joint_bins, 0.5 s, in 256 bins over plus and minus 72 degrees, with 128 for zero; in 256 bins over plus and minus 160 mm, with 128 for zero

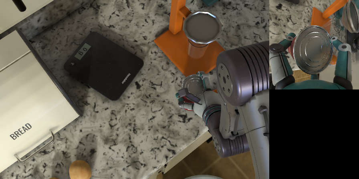R joints 24 63 142 -77 75, 421 -157 112, 72 -32 -61, -25 -95 20, 73, tips 0 -54 123, 30 18 122, -35 20 123. Torso joints 824. Camera 260 127 918, 30 -17 -94, -60 -80 -5

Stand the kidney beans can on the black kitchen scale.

127 124 128 133 128 124 127 128 129 132 128 130 127 125 127 128
